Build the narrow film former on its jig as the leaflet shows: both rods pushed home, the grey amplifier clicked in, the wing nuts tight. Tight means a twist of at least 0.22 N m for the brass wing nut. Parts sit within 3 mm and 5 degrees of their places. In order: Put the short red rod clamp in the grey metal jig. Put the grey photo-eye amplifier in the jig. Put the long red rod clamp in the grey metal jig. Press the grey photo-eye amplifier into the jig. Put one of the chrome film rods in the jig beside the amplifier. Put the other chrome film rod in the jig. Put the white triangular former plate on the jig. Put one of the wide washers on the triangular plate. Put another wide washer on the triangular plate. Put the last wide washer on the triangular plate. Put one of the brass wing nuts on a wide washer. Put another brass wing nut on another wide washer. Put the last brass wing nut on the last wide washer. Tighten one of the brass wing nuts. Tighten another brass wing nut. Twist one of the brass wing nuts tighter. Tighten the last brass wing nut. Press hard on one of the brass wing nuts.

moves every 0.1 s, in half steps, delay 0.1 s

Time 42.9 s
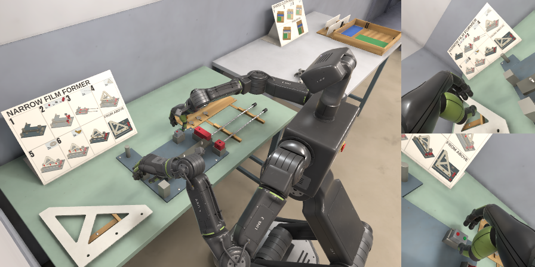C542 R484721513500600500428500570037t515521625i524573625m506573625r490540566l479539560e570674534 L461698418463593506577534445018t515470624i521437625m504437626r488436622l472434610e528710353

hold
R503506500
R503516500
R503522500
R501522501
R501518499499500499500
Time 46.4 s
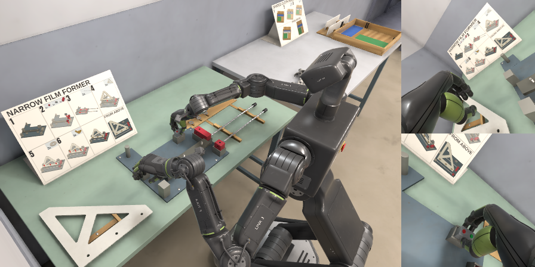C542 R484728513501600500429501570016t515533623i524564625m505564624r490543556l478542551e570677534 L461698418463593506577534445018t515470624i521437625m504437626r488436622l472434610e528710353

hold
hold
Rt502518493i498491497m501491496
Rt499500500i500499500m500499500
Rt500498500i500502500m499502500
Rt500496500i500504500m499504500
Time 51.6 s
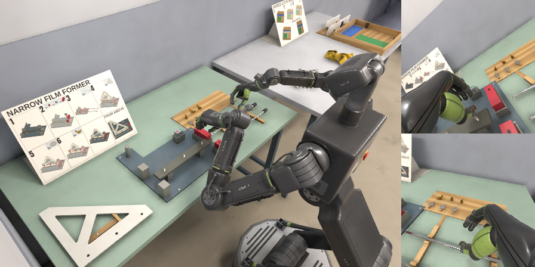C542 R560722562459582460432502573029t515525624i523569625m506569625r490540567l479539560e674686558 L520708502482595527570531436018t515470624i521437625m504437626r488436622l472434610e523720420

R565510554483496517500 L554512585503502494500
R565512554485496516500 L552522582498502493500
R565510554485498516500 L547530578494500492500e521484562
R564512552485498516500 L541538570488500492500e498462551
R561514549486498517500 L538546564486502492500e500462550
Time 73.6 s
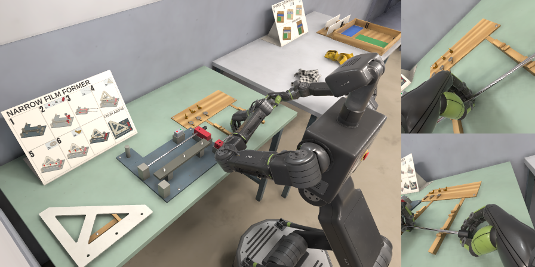C542 R600737573443558442429501570009t516534624i525559626m506557625r491540557l479540552e704684545 L559738531498600499571501430000t516459623i522450625m504451624r487447621l472448609e534710453

R503464465 L502468466e480480495
R503474459i497487495r499501499l500501499 L503476462t504468482r501505498l502504499e472472492
R503484462 L502482466e476472494
R502492477t501522491i497486494m499490495r500502499l500501499 L502490480e487484496
L501496493
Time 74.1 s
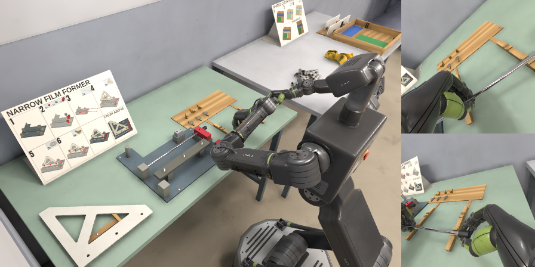C542 R601731565443558442429500570010t516534624i524560626m506557625r490542556l478541551e708678543 L559733524498600500571501430000t516459623i522450625m504451624r488447621l472448610e529704450

R500500497t501524490i497485494m500489495 Lm500504498l503504498
Rt502526489i497484494m500488494
R497498494t502527489i497483494 L498496496
R493496487 L493494490
R487496482t502526489 L485496483e483488489
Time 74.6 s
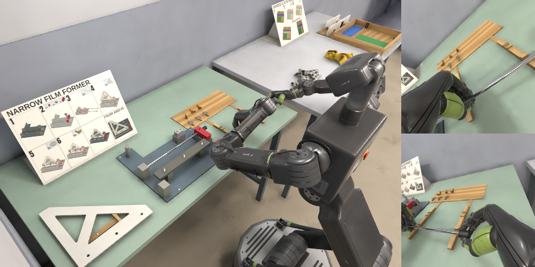C542 R600731565443558442429501570009t516534624i525559626m506557625r490543556l478542551e708678544 L559733523498600499571501430000t516459623i522450625m504451624r488447621l472449609e528704450

R482498478 L483496481e477482486
R480498475t501524490i495485494m500489495 L480496478e477484484
R474496470t501523491m500490495 L474496472e475492474
R467498463t501522491 L467496465r501506497
R467498463i498485494 L468496464
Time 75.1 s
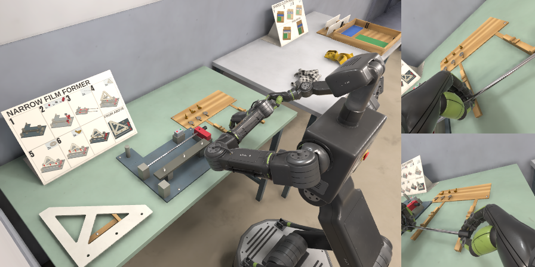C542 R595731559443558442429500570010t516534624i523560626m506557625r490543556l478542551e706681545 L554733518498600499571501430000t516459623i522450625m504451624r488447621l472448609e521701443

R471496467m499490495 L472496468
R482496478 L483496481
hold
hold
hold
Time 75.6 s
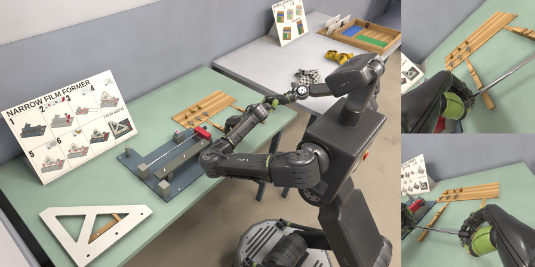C542 R590731554443558442429500570009t516534624i525559625m505557625r490543556l478542551e704682546 L549733512498600499571501430000t515459623i522450624m504451624r488448621l473448609e518702438

Lt501483493i498509496m500502499r500503499l501502499
Lt500501500i500501500m500501500r500501500l500500501
Lt500502500i500498500m500498500r500498500l500498500
Lt500503500i501496500m500496500r500495500l500496500
Lt500508500i501488500m500490500r500493500l500485500
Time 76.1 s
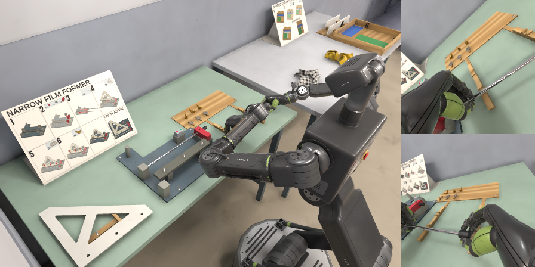C542 R590731554443558442429500570009t515533624i525559625m505557625r490543556l478542551e704682546 L549733513499600500572501430000t515462623i522448625m504449624r488446621l472448609e518702438

Rt501524490i496485494 Lt500509500i500489500m500488500r500491500
Lt500507501m500490501l501493500
Lt500501501i499497501m500495501l500498500
L500484497
L498458496
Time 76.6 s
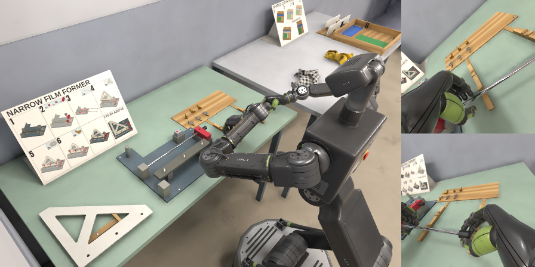C542 R590731554443558442429500570009t515534624i524559625m505557625r490543556l478542551e704682546 L549733513499600500572501431019t515471624i522436625m503436625r487436621l472435610e518701439

L487434488501500501500e486464503
L468424472503498506500e466434484
R491498489 L445428456506496508500e449414455
R477498475 L429442444509494508500e450434428
R465498461 L421452438510494510500e461458416
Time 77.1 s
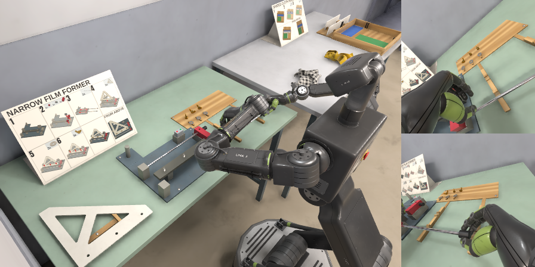C542 R589731553443558442429500570009t515534624i524559625m505557625r490543556l478542551e703682547 L540716507494600503573506432018t515469625i521436626m503436625r487436621l472434610e509686430

R458498454 L418456436509494511500
R456498453 L421458435507494510500
R456498453 L425462437507496510500
R458498454 L428468434504496510500
R456498453 L425474428504496510500
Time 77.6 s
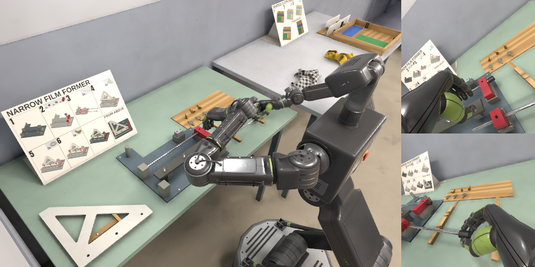C542 R577732541443558441429500570009t515534624i524559625m505557625r490543556l478542551e695686551 L519705490485598510575518437018t515469625i521436626m503436625r487436621l472434610e504680404

R455500452 L425478423503496508500
R455498452 L424482420500494508500
R456498453 L426488418500494508500
R456498453 L431490415500496508500
R455498452 L436490411499496507500
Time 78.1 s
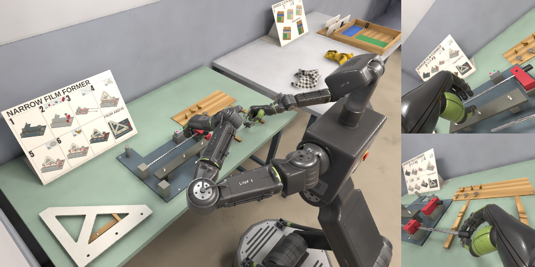C542 R565732529443558442429500570009t515534624i524559625m505557625r490543556l478542551e684700550 L498700469477597511576525440018t515469625i521436626m503436625r487436621l472434610e509676374

R456498453 L438490408499496507500
R458498454i496484493 L440492407499496507500
R459498456 L441492408499496507500
R462498459 L440490410497496509500
R465498461t502526489 L437490412499496510500
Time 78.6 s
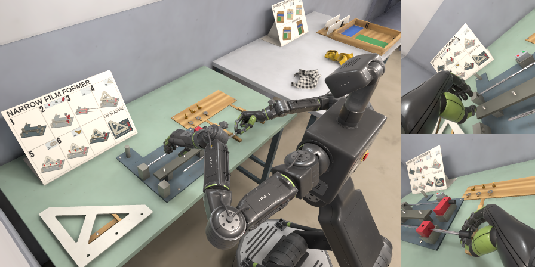C542 R553732517443558442429500570009t515533624i523559625m505557625r490543556l478542551e670711548 L481698445470595508576529442018t515469625i521436626m503436625r487436621l472434610e525668349

R467498465t502527489i498483493m500489495 L436490414499496507500
R468498467 L436490414499496507500
R471500470 L440492421499496507500e544484465
R475500471 L455492437500496506500
R481498479t502526489m500490495 L471492461500498506500
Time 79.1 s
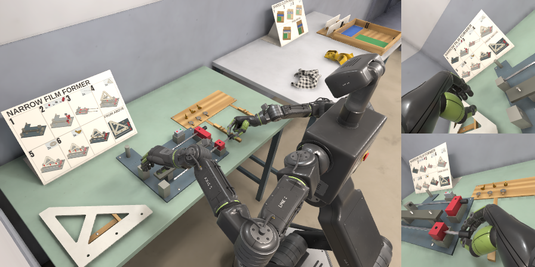C542 R543731507443558442429500570009t515534624i525558625m505556625r490543556l478542551e660718544 L463696421463593506576534445018t515469625i521436626m503436625r487436621l472434610e538662338

R491500489t501525490 L488498483
L498498496
Rm500491496
hold
Rt502524491
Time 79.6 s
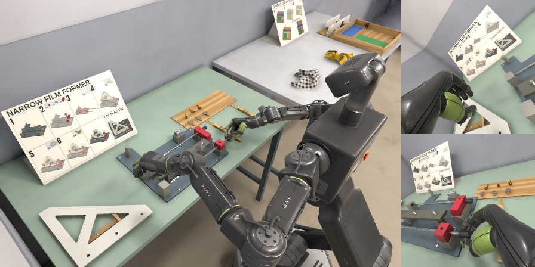C542 R542731506443558442429500570009t514533624i525558625m506557625r490543556l478542551e658719543 L461696418462592506576535445018t515469625i521436626m503436625r487436621l472434610e539661338

hold
Rm500492496 L504498504
Ri496484494
Rt502523491
R501498499i495485494 L503496500
hold
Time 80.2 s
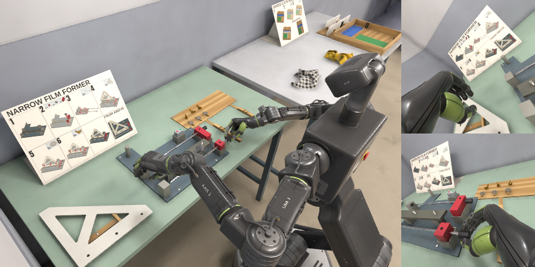C542 R542731506443558442429500570009t515533624i525558625m506557625r490543556l478542551e658719543 L461696419462592506576535445018t515469625i521436626m503436625r487436621l472434610e538661338

Rt502522492m500493497
R501500499i498486494
R498500496t502523491
R494500492
R491500489
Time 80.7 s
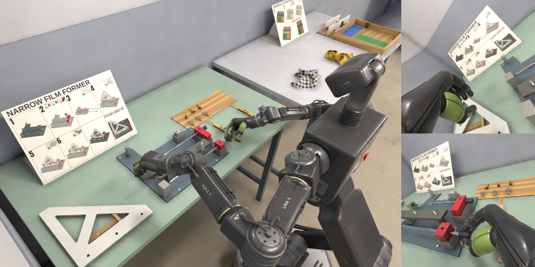C542 R542731505443558442429500570010t515533624i523559625m507557625r490543556l478542551e657719543 L461696419462592506576535445018t515469625i521436626m503436625r487436621l472434610e539661338

R491500489t502524490i497484494m499492496
R491500489
R493500490
R493500490t502525490i498483493m500490495
R494500492
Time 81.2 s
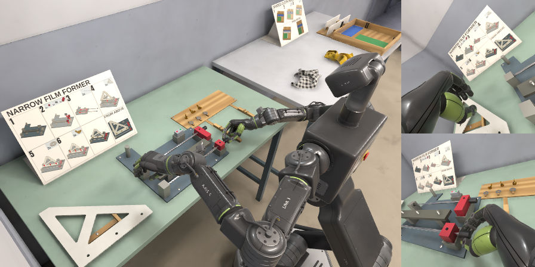C542 R539731502443558442429500570010t515534624i522560626m506557625r490543556l478542551e653721541 L461696419462592506576535445018t515469625i521436626m503436625r487436621l472434610e539661338

hold
hold
hold
R496500493
R490498488
R488498486t501524490m499491496
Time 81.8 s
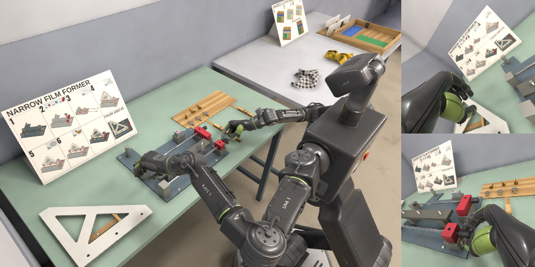C542 R537731500443558442429500570010t515534624i523559625m507557625r490543556l478542551e651722540 L461696419462592506576535445018t515469625i521436626m503436625r487436621l472434610e539661338

R490498488
R494500492
Rt502526490i498484494
Rm500491496
R496500493t502527489
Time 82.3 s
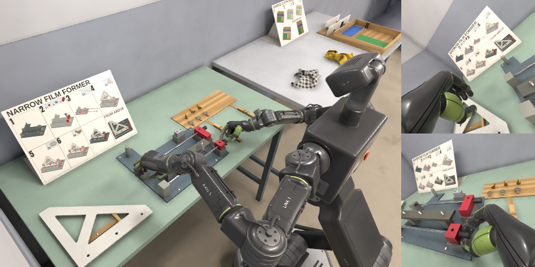C542 R536731500442558442429500571009t515533624i523558625m506556625r490543556l478542551e650722539 L461696419462592506576535445018t515469625i521436626m503436625r487436621l472434610e539661338

hold
Rt502526490 Lt500502500i500498500
Lt500510502i500488502m501493502r500504498l501501499
Lt500525502i501473502m501479503r501518485l504512494
Lt500535500i502468500m502468502r502525465l507526477
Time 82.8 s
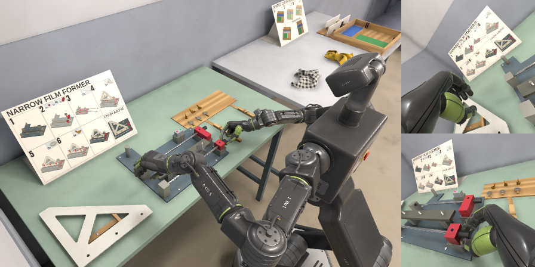C542 R536731500443558442429500571010t515533624i523558625m507556625r490543556l478542551e650722539 L461696419462592506576535445039t515480626i522423628m504428627r487444617l474438608e539661338

Lt500532496i502472496m502467498r503519456l506524463
Li501484496m502477497r501504467l502512460
Lt500508498r500497483l500502477
Lr500499494
Lr500500495l501500498
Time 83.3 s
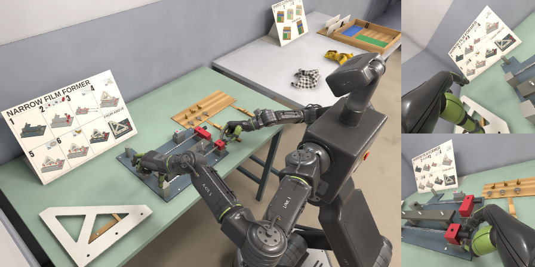C542 R536731500443558442429500571010t515533624i523558625m507556625r490543556l478542551e650722539 L461696419462592506576535445096t515512623i523399626m506394625r490459570l479462563e539661338

Rt501514496i498492497m500496498 Lt500498501i501497500m500503500r500500498l501500498
Rt500501500i500499500m500499500 Lr500500498
Rt500498500i500502500m500502500 Lm500502500r500500499l500500498
Rt500496500i500505500m500504500 Li500499500
Rt500493499i500511500m500512499r500499502l500499501
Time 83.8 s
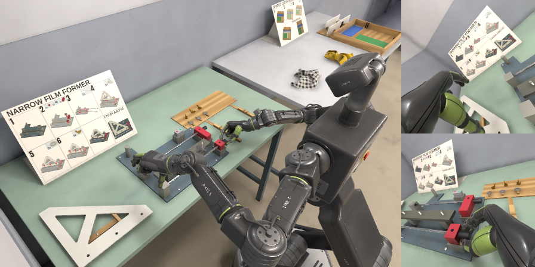C542 R536731500443558442429500570013t514530624i523558624m507558626r490543556l478542551e649722539 L461696419462592506576535445096t515509624i524396625m506396625r490460567l479462561e539661338

Rt501493499i501513501m500512499r500497503l501497503 Ll500499499
Rt501497500i501514502m500507500r500498506l500499504
Ri502513503r500499504l501499503
R506494506t500502501i502513503l501499506 L491504497499498499500t500487501i500512501m500512500
R520484522r500500502 L476514491500494497500
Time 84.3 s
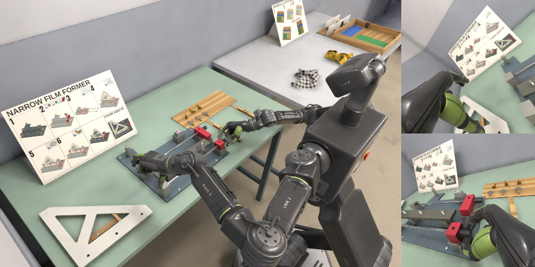C542 R536731499443558442429500570029t515524624i523567624m507569625r490541561l478540555e650722539 L461696419462592506576535445096t515509624i524397625m506396625r490460566l479461559e538661338

R538474544506502497500t500501500i501504501r500500502 L461522485500490497500t500489500i500510500m500512500
R554470565514506491500i500495500r500500502e545452546 L453524483501486499500t500492499i500508499m500512500
R561470578524508487500i499493499r500500502 L447524480501484499500t500490500i500509500m500512500
R561472583526508484500i499494499r500500502 L441526475504482498500t500489500i500510500m500511500
R561470583528508482500r500500502 L436526472504480498500t500496500i500504500m500505500
